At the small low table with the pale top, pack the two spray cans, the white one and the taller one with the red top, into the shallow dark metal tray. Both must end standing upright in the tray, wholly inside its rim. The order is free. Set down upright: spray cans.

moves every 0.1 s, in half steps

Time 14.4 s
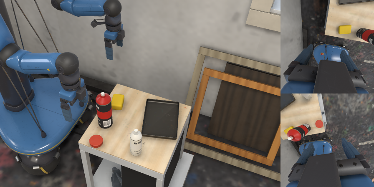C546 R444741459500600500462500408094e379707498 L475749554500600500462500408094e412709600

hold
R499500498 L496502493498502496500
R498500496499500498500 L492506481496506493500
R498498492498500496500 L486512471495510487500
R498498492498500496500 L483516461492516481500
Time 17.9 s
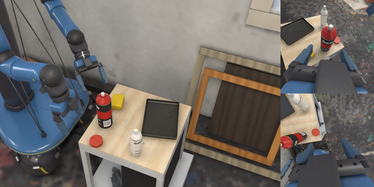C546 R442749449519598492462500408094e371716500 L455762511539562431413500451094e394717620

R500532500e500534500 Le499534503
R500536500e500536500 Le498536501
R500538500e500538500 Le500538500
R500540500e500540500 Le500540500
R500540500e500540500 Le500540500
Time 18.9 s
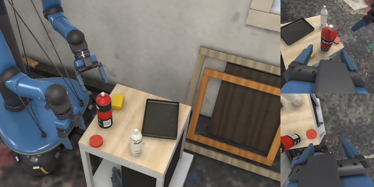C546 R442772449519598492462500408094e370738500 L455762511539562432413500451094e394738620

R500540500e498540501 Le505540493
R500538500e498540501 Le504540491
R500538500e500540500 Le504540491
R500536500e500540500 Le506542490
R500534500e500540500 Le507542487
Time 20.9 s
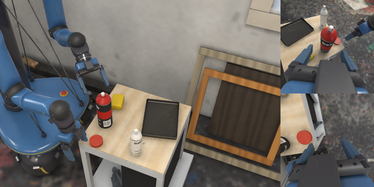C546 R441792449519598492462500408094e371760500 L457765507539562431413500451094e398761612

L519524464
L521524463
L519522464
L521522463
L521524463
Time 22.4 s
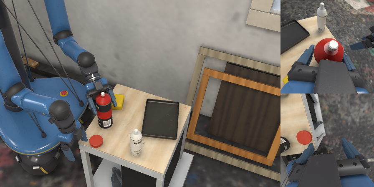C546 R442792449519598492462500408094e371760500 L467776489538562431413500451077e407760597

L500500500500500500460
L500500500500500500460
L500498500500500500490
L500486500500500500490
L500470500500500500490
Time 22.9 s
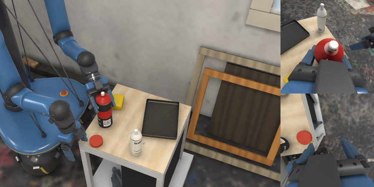C546 R442792449519598492462500408094e371760500 L467776490538562431413500451070e407760597

L500452500
L498448501
L500456500
L500468500
L500482500
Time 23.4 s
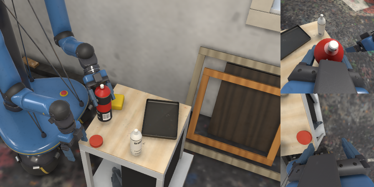C546 R442792449519598492462500408094e371760500 L467765490538562431413500451070e409760594

hold
hold
hold
L516498500499498498500
L538498498
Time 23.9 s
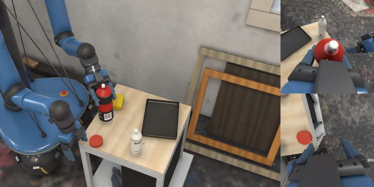C546 R442792449519598492462500408094e371760500 L470764489539561431413500450070e409759593

L560496497500496500500
L579496495502494499500
L591496496502492499500
L598496497500492500500
L600496496500492500500
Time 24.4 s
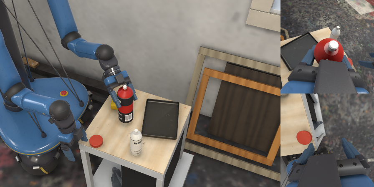C546 R442792449519598492462500408094e371760500 L491764488543562434416500446070e419756585

L600496496499490498500
L600496496499490498500
L599498498500490500500
L598502497500490500500
L596508496500492500500
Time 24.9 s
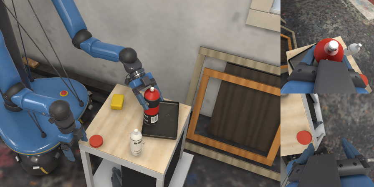C546 R442792449519598492462500408094e371760500 L519765486548561438421500439070e435748576

L580518497500494500500
L561528499499496498500
L533532498
L511532499
L500526500
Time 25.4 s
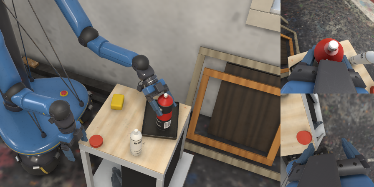C546 R442792449519598492462500408094e371760500 L534773486551561439423500436070e443741573

L498516501
L498506501
hold
hold
hold
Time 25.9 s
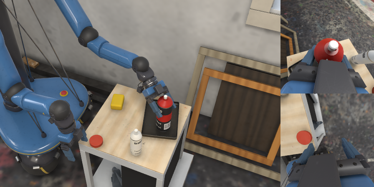C546 R442792449519598492462500408094e371760500 L534775486551561439423501436070e443742573

hold
L497496499
hold
hold
hold
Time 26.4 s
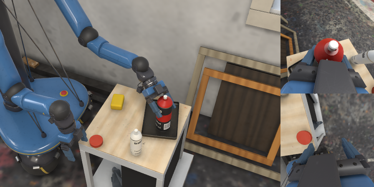C546 R442792449519598492462500408094e371760500 L534775486551561439423501436070e443742573

L500498500500500500524
hold
hold
hold
hold
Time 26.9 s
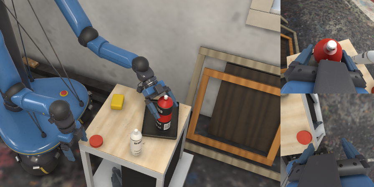C546 R442792449519598492462500408094e371760500 L534775486551561439423501436094e443741573

hold
L495494507
L486484517
L474472528
L465458540
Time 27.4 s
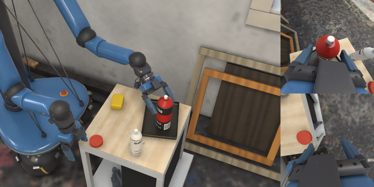C546 R442792449519598492462500408094e371760500 L531771489551561439423501436094e440745576

L449456544
L431462540499502503500
L415478524501506502500
L408500502500508500500
L409516479500506500500
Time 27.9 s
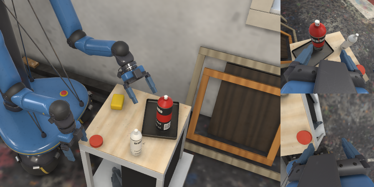C546 R441792449519598492462500408094e371760500 L508765496548561437420500440094e427754585

L417522456500506500500
L430524438500508500500
L446524427501508502500
L460520426501506502500
L471514434500504500500
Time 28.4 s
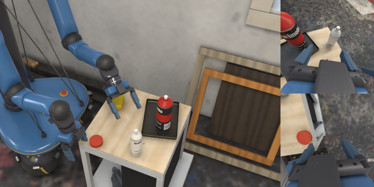C546 R442792449519598492462500408094e371760500 L493770480544562435417500444094e421754581

L479510450500504500500
L486508466
L493504479
hold
hold
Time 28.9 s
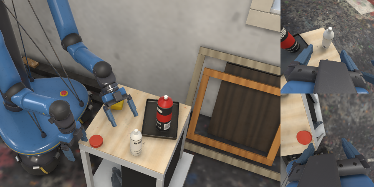C546 R442792449519598492462500408094e371760500 L490772471543562434416500445094e422752576

hold
hold
hold
L501500502
hold
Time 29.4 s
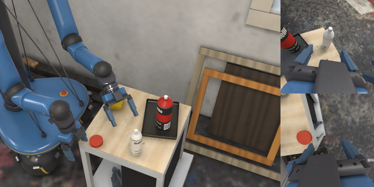C546 R441792449519598492462500408094e371760500 L490773472543562434416500445094e422752576

hold
L500500500
hold
L501500497
L506506490
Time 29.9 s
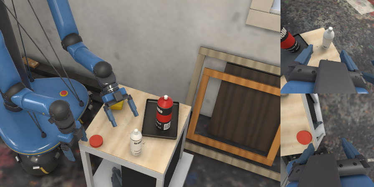C546 R442792449519598492462500408094e371760500 L490773471543562434416500445094e422752576

L512512480
L519518472
L521524468
L522524465
L522522465
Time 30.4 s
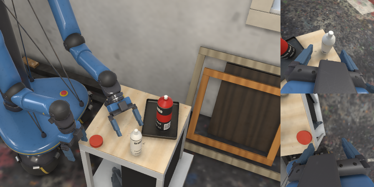C546 R442792449519598492462500408094e371760500 L496779462543562434416500445094e426747569

L522522465499500498500
L522524465
L520522466
L521520468
L516516475
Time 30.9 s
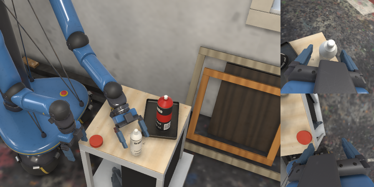C546 R442792449519598492462500408094e371760500 L502785453543561434416500445094e433738559

L511512483
hold
L501500497
hold
L500498500500500500460
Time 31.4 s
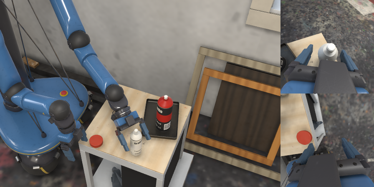C546 R442792449519598492462500408094e371760500 L503786451543561434416500445094e435735556

L501500502500500500460
L501500502500500500460
hold
L500498500500500500460
L500500500500500500460
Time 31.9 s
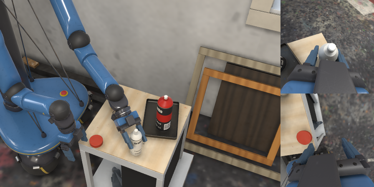C546 R442792449519598492462500408094e371760500 L503786451543561434416500445052e435735556

L500500500500500500460
L500500500500500500490
L500498500500500500490
L500484500500500500490
L498468501
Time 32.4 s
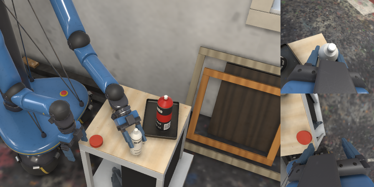C546 R442792449519598492462500408094e371760500 L503784451543561434416500445051e435735556

L500454500
L500450500
L500458500
L500470500
L500484500
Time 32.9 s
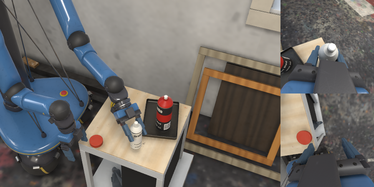C546 R442792449519598492462500408094e371760500 L503774451543561434416500445051e434736557

hold
hold
L495498516
L490498535
L483498557498498501500
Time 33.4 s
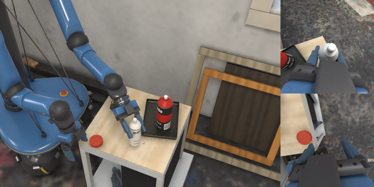C546 R442792449519598492462500408094e371760500 L502774455543561434416500445051e432740561

L481498574
L482500587500498500500
L483500594
L492500598500496500500
L508500598
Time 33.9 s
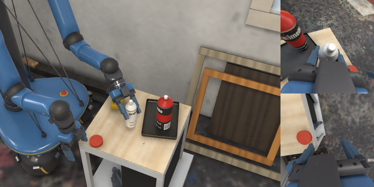C546 R442792449519598492462500408094e371760500 L498774482545561435418499443051e423753580

L529500591500498500500
L549500582500496500500
L568500570
L578502560502498499500
L583506553502496499500
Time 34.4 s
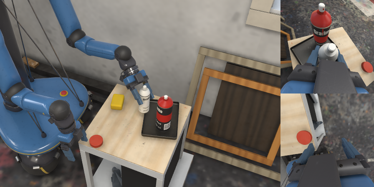C546 R442792449519598492462500408094e371760500 L512774501546561436419500441051e425755588

L582510546
L568522538
L552532529
L527536517500498500500
L507532505
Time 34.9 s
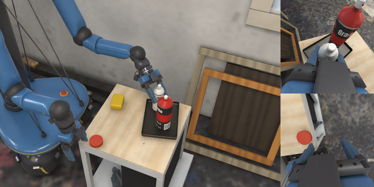C546 R442792449519598492462500408094e371760500 L529782510547562437420500440051e433752589

L498526501
L497516499
L500508500
hold
hold
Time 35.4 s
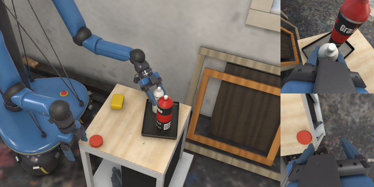C546 R441792449519598492462500408094e371760500 L528785510547561437420500440051e433753589

L500502500500500500531
hold
hold
hold
hold
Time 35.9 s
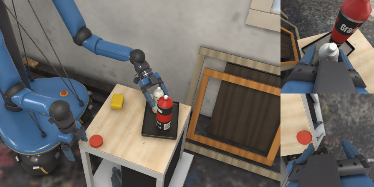C546 R442792449519598492462500408094e371760500 L528786510547561437420500440082e433753589

hold
hold
hold
L496494505
L491486512
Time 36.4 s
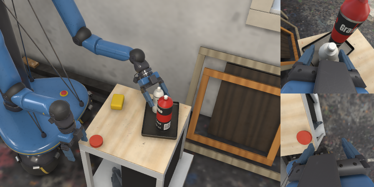C546 R442792449519598492462500408094e371760500 L528785511547561437420500440082e432753589

L485480522
L480474527
L477472529
L478470530
L478470530
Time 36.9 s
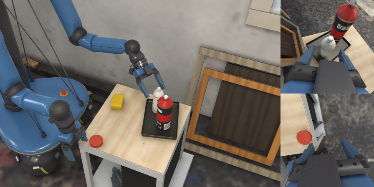C546 R442792449519598492462500408094e371760500 L522777519548561437420500440082e427756594

L478472530
L477470529
L477470529
L480470529
L480472529
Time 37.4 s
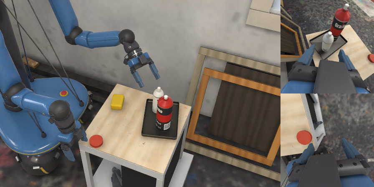C546 R442792449519598492462500408094e371760500 L516769527548561437420500440082e421758598

L481476524
L485482518
L492488511
hold
hold
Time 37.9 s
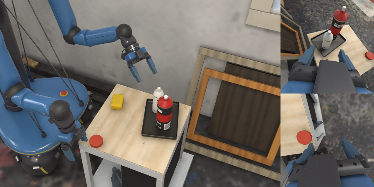C546 R442792449519598492462500408094e371760500 L513766530547561437420500440082e419759600

L500500500
hold
hold
hold
hold
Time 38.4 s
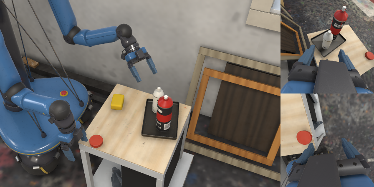C546 R442792449519598492462500408094e371760500 L513766530547561437420500440082e419759600

hold
hold
hold
hold
hold
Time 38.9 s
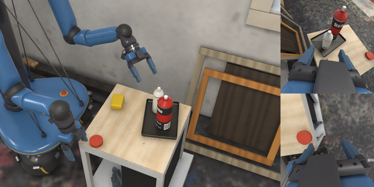C546 R442792449519598492462500408094e371760500 L513766530547561437420500440082e419759600

hold
hold
hold
hold
hold
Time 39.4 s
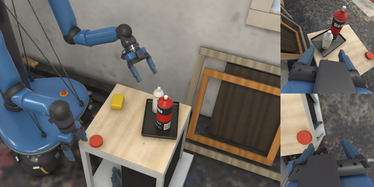C546 R442792449519598492462500408094e371760500 L513766530547561437420500440082e419759600

done
